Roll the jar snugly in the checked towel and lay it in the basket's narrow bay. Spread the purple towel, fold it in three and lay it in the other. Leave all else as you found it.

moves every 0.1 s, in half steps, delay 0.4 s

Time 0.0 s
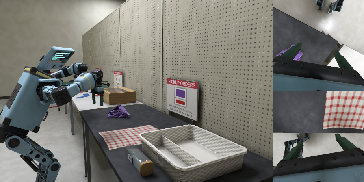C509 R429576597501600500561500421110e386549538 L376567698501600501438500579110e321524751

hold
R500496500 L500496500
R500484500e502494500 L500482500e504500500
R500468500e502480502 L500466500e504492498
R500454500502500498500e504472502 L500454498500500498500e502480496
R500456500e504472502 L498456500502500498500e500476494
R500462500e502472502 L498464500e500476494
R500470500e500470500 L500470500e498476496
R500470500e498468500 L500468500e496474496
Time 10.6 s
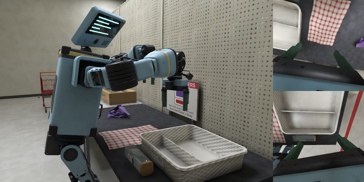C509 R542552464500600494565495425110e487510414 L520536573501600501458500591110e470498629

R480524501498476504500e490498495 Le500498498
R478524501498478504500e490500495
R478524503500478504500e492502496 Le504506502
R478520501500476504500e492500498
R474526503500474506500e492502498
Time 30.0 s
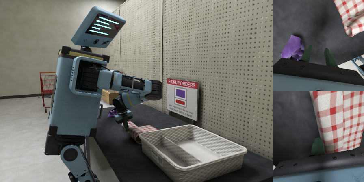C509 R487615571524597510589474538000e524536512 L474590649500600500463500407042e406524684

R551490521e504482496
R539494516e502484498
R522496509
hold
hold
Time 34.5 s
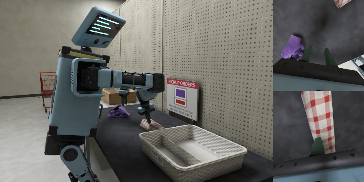C509 R523608586524597510589474537000e526528510 L474590649500600500463500407042e406524684

R474504493500502500500
R453512483500504500500
R465540486
R490562497
R512546507
R527508512e498498506
R531482514
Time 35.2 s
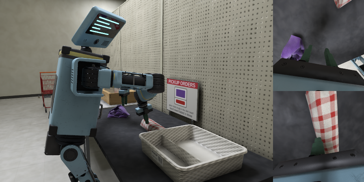C509 R517610584524597510590474536000e525531510 L474590649500600500463500407042e406524684

R533470514
R543468516
R553470521
R549480519
R539488516
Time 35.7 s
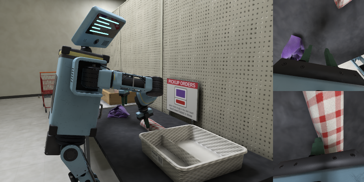C509 R522615586524597509590475536000e524532512 L474590649500600500463500407042e406524684

R531494512
R527494512
R525492511
R525490511500500500540
R524490509498500508540
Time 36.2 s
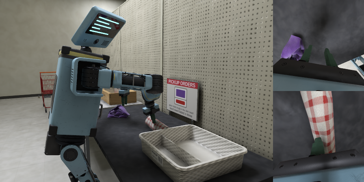C509 R534609591523597509590475536000e524530514 L474590649500600500463500407042e406524684

R522490509493500516540
R520488507493500520540
R518486509493500520540
R516488507491500520540
R512490505491500520540
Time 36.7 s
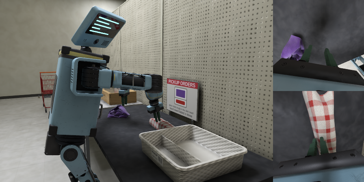C509 R541607593519598507591479536026e523531517 L474590649500600500463500407042e406524684

R506494502495500512528
R502498502
hold
hold
R502522500
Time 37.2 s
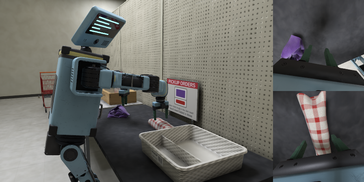C509 R545604595500600500593500537098e519532525 L474590649500600500463500407042e406524684

R504544500e491518512
R504552500500502500500e487522513
R504546500
R502544500
R500544500
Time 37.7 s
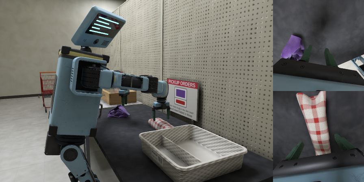C509 R545609595500600500593500537104e518534526 L474590649500600500463500407042e406524684

R500540502
R500534500
R500518500
R500506500
hold
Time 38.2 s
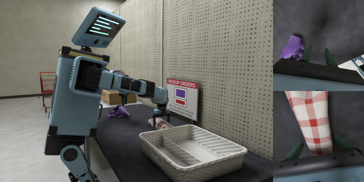C509 R546621595500600500593500536104e513542530 L474590649500600500463500407042e406524684

R500500500500500500460
R500500500500500500460
R500500500500500500460
R500500500500500500465
hold
hold
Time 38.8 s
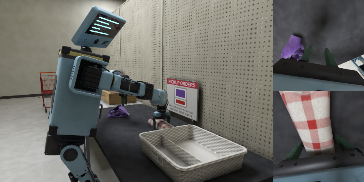C509 R546624595500600500593500536095e512543531 L474590649500600500463500407042e406524684

hold
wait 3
R500464494
R501430488
R503414484e540444458
R499418480e532446460
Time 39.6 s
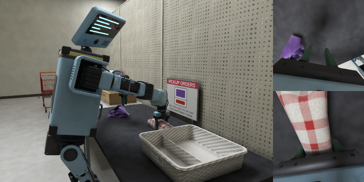C509 R546623595500600500593500536068e512543531 L474590649500600500463500407042e406524684

R500422466e533450450
R501428452e534454436
R500436432e532458422
R501440418e531460410
R501452412e523466407
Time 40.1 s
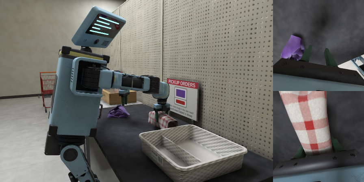C509 R546603590501600500593499536068e522530519 L474590649500600500463500407042e406524684

R499470410e517478409
R501480410e509482410
R499494410e503490414
R499496408500498502500e497492412
R499498406e493496411
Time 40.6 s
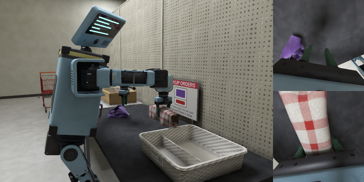C509 R546590568501600500593499536068e529521494 L474590649500600500463500407042e406524684

R499498404500498500500e487494411
R500498402e481494411
R500496402498498500500e475496410
R500498400498496502500e469498412
R500498402e463496416
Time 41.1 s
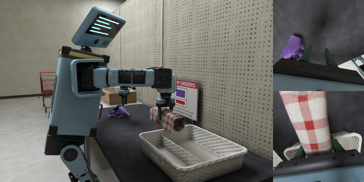C509 R546589543500600501593500538068e528519469 L474590649500600500463500407042e406524684

R501496406500498500500e459496420
R499500408e456498423
R499500410500498500500e456500431
R501496416
R500498422498498500500
